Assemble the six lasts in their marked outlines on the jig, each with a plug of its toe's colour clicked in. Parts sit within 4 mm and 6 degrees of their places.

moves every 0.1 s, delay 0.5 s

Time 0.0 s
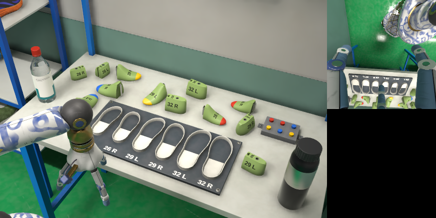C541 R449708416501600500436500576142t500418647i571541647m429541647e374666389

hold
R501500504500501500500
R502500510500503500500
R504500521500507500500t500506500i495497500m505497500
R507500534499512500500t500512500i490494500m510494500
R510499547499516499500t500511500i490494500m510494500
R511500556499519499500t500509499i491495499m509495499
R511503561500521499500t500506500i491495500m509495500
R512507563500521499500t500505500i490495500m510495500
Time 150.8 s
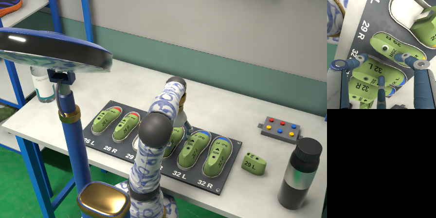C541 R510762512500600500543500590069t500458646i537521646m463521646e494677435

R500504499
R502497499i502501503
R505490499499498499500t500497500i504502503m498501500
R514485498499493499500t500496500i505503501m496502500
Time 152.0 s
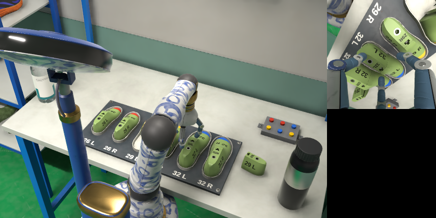C541 R520756509501600500526500596077t500454646i541524647m460523647e496678433

R560500486495471495500e520503512
R560500487494471496500e535510500
R559503487494472496500e545516491
R553510489494475497500e543519490
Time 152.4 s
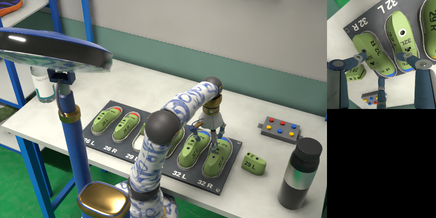C541 R547756503508600496482505598077t500453646i541524646m459523647e498677437

R544516491494479497500
R531517494496485497500
R519514496498491498500
R509507498499496498500
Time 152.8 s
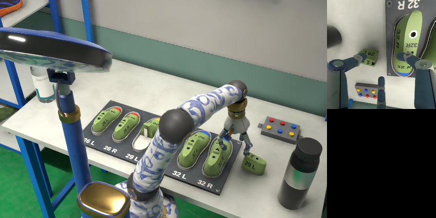C541 R569756498514599494448513585077t500453646i541524646m459523647e508679441

hold
hold
R499500500500500500500
R500502500
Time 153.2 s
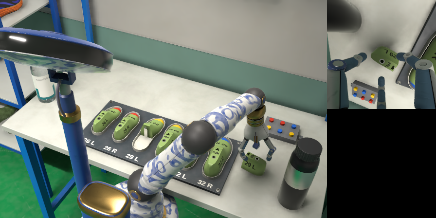C541 R589762493520598491425521563077t500453646i541524646m459523647e524687437

R500508500
R500515500
R501523500
R501527500
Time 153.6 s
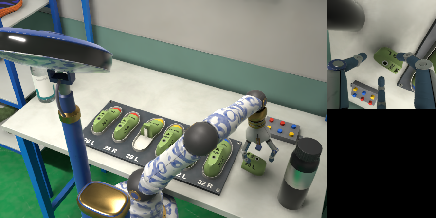C541 R590763493521597491424522561077t500453646i541524646m459523647e526688437

R500526500
R500521500500499500500t500502500i498499500m502499500
R500515500t500504500i495497500m505497499
R500510500t500502500i498499500m502499500
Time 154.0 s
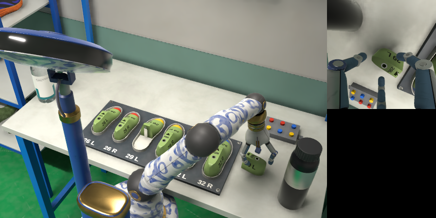C541 R590768493521597491424522561077t500453646i541524646m459523647e527689437

R500505500
hold
hold
Rt500503500i498499500m503499500
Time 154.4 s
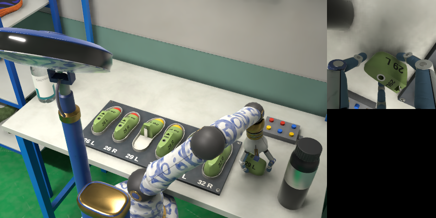C541 R591778493521597491423522561076t500454646i540523646m460523647e531691437

Rt500508500i493496500m508496500
Rt500502500i498499500m502499500
Rt500507499i491494498m509494498
Rt500512497i483490495m517490494
Rt500517495i477487492m523487491
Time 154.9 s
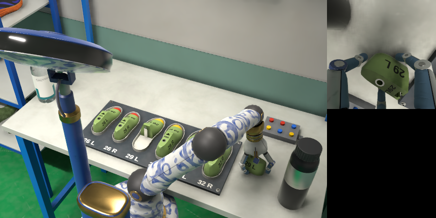C541 R591780493521597491423522561072t500456646i538522646m462522647e532692437

Rm522488492
hold
Ri478490493
hold
hold
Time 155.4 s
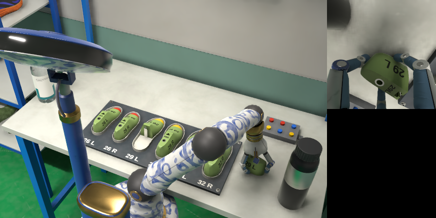C541 R591780493521597491423522561062t500461646i535519646m466519646e532692437

R500493500
R499485500
R494472501500502500500
R488461503501505501500e478485505
R475454507501509501500e470480508
R463456510501513501500e463478511
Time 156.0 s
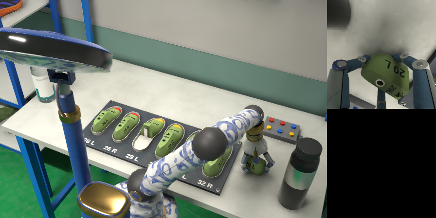C541 R591780493521597491423522561060t500463646i534519646m466519646e532692437

R451467513501517502500e457477515
R443479516502520502500e453479518
R438489517501521502500
R438496516501522502500e461489513
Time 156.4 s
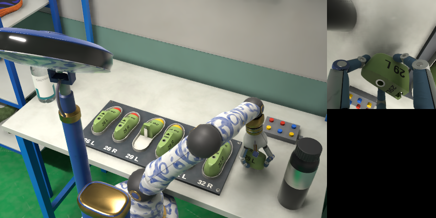C541 R588769494520598491425521563060t500463646i534519646m466519646e526688437

R438500516500522503500i477491493m522490493e479496500
R439500515500522503500
R438500516500521502500
R437499516500521501500
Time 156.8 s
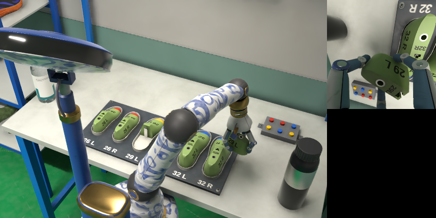C541 R569755499517598489441519579060t500463646i534519646m466519646e508679443

R438499516500522501500
R438500516500522502500
R438500517499522502500
R438499516498522501500
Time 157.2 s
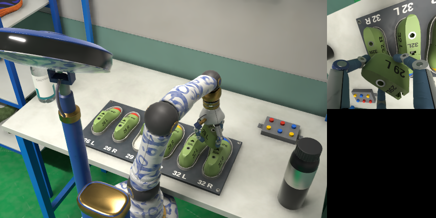C541 R547754505512598486464517592060t500463645i534519646m466519646e497676445

R438499516498521501500
R440500516499521501500
R446500515499519501500
R454501513499516501500
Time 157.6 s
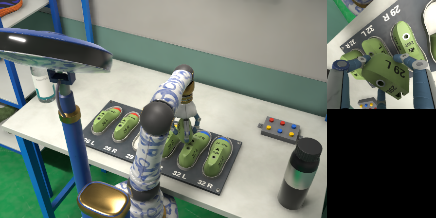C541 R517754512506598483497517598060t500463645i534519646m466519646e494676445

R467504509499512500500
R479506505499508500500
R490505502
hold
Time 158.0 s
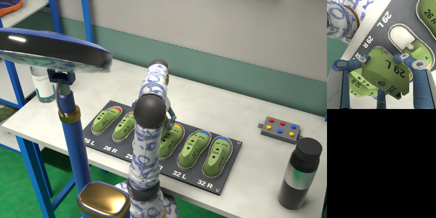C541 R491754519500598480527520594060t500463645i534519646m466519646e489675452

R500500500501500501500
Rm523491493
hold
hold
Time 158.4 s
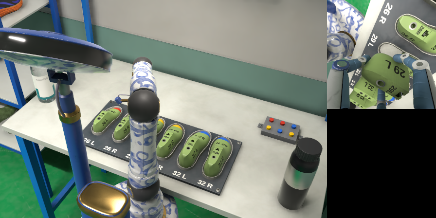C541 R477756522496597478544521587060t500463645i534519646m466519646e485675458

R499503499501499500500
R498507499502498500500
R499508499t500512497i476491492
R500506500
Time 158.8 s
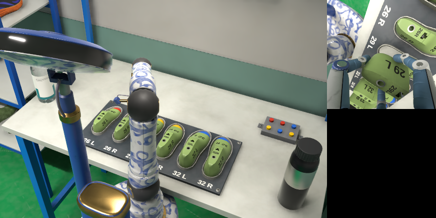C541 R476757523495598478544521587060t500463645i534519646m466519646e485675458

R501504501
R501502502
R501502503
R501501503500500501500
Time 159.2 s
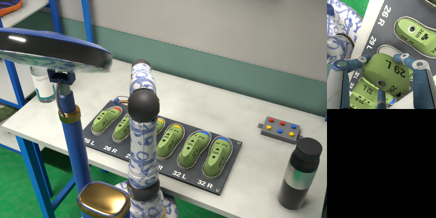C541 R475758522496598480543520588060t500464645i534520646m467520646e485675457

R501502502499500501500
R501503501498500501500
R501504501
R500504500
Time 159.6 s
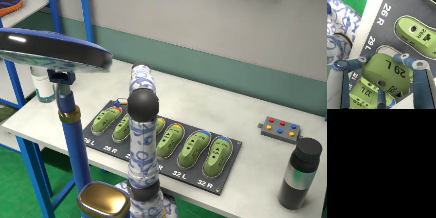C541 R476760523496598480543520588060t500464645i534520646m466520646e484675458

R500503500
hold
R501501501
hold
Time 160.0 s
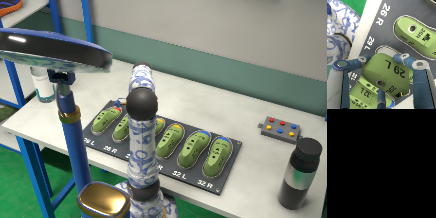C541 R476761523495597478542522588060t500463646i534520646m466519646e483675460

R501501501499500500500t500517495i473490490m528489490
R501505501497500501500t500520493i469487487m532487487
R501509501496500501500t500521493i468487487m533486486
R501513502495500501500
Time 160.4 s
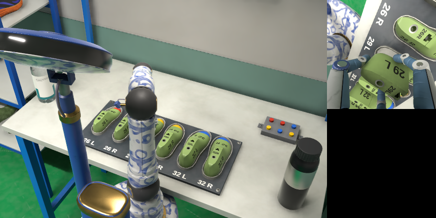C541 R476762523494597478542522588060t500463646i534519646m466519646e483675460

R501516501496500501500
R501518501497500501500
R502518501
R502515501
R501512501
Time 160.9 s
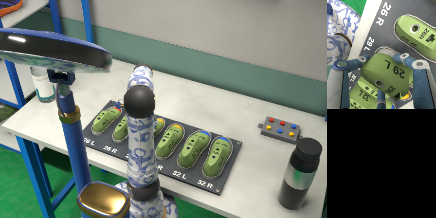C541 R476765523494597475542525587060t500463646i533519645m467519646e482675462

R501509501
R501506501
hold
hold
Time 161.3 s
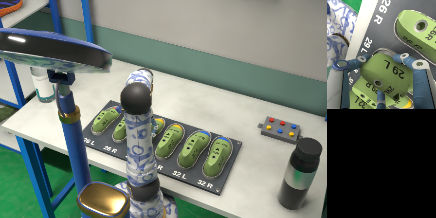C541 R476770523493596472542528587060t500462646i533518645m466518645e479676467

hold
R501500501t500511497i483494496m518494496
R500498500500500500500t500499500i499500500m501500500
R500497500i501500500m499500500
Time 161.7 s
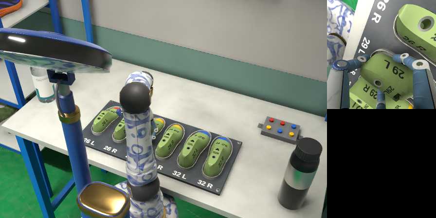C541 R476774523493596473542528587060t500462646i533518645m466518645e478676468

R500495500t500499500i501501500m499501500
R500486500t500498500i501501500m499501500
R501476499502500500500
R504467497515500496500
R508465495526500493500e548499431
R515477494521500495500t500499500e541503447
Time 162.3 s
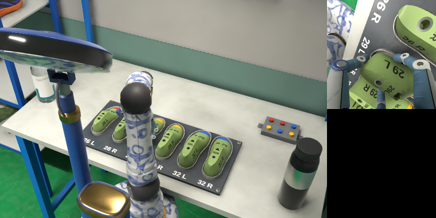C541 R476773523494596473542527587063t500461646i535519646m464519646e479676467

R521493497i501501501m500501500e521504476
R520502500e505501493
R515503499m500502500
R509506498
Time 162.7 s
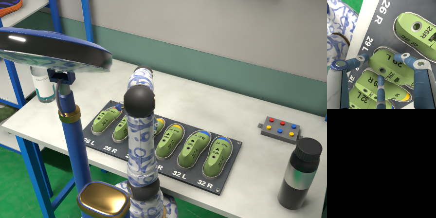C541 R476765524495598481542519589066t500459646i536520646m464519646e484675458

R503510500
R500510501
R500509500
hold
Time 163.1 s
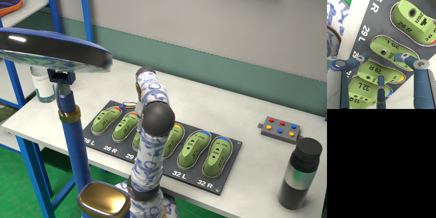C541 R484759523499600500543500590067t500458646i537520646m464520646e495676444

R500504499i501500501
R500504499499500499500
Ri501500502m499500501
R500503499
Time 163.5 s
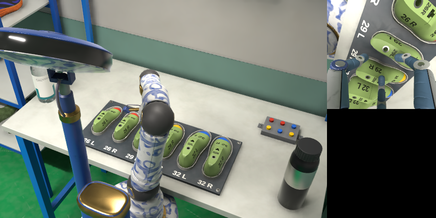C541 R486762522500600500543500590068t500458646i536522646m464521646e495676445

R500498500499500500500i502500502
R500493500
R500493500
R500496500500500500500i499500500
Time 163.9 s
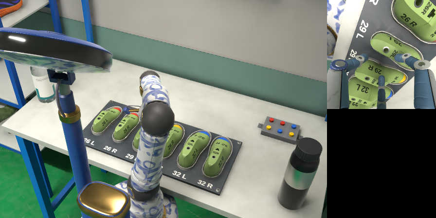C541 R486763522499600501543499590068t500458646i536521645m464521646e495676444

hold
Ri499500499
hold
Rt500494502i505503501m495503501
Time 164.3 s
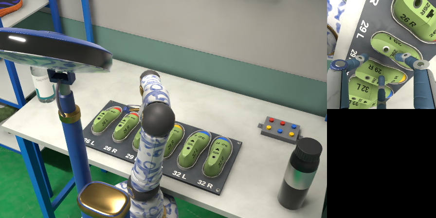C541 R486762522499600501543499590069t500458646i537522647m463521647e495676444

Rt500481504i516509503m484509503
Rt500469502i525514502m473515501
Rt500468498i528516498m472516498
Ri520512497
Rt500489497
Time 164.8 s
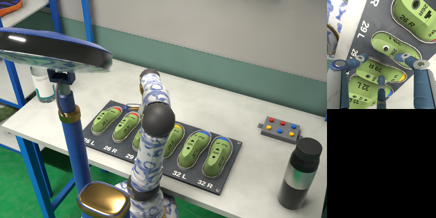C541 R486760522499600501543500590069t500458646i537521647m463521647e495676444

hold
Rm498501500
Rm499501500
R501500501
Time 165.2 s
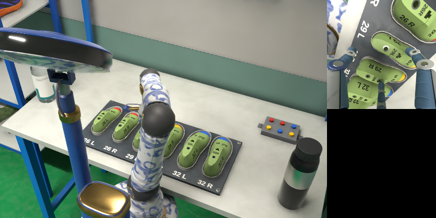C541 R486760522499600501543500590125t500428649i560535649m439535649e495676444

R506498503t500501500
R513497507t500504500i498498500m503499500
R525498513t500510500i493496500m507496500
R536499520t500513500i490494500m510494500
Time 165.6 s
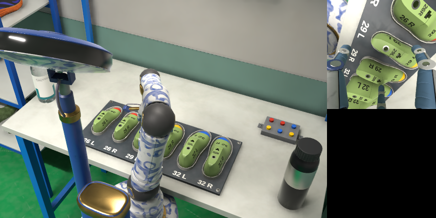C541 R486760522499600501543500590142t500417646i571541647m429541647e495676444

R546500525t500511500i490495499m509494499
R553500528t500508500i491495499m509494499
R557499530t500505500i490494500m510494500
R557499531t500504500i489494500m511494500
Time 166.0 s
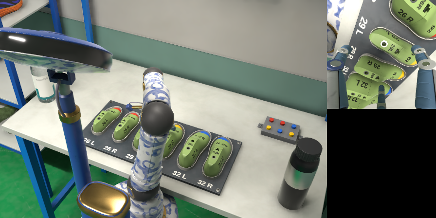C541 R489760524499600501543500590142t500419646i570541647m430541647e495676445

R557500531t500505500i489493500m511494500
R558500531t500507500i490494500m511494500
R558500531t500508500i490494500m511494500
R558501531t500508500i489494496m511494496
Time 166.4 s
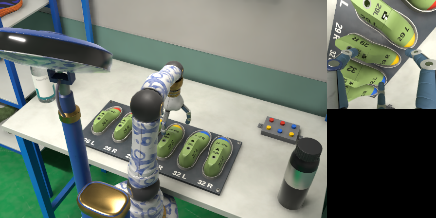C541 R510759535498600500543500590115t500434647i557533646m443533646e487675458

R558504531500500499500t500509500i490494493m510494492
R557508531t500509500i490494489m510494488
R552518528501500499500t500509500i490494490m510494490
R544526523t500511494i490494493m510494494e534536528
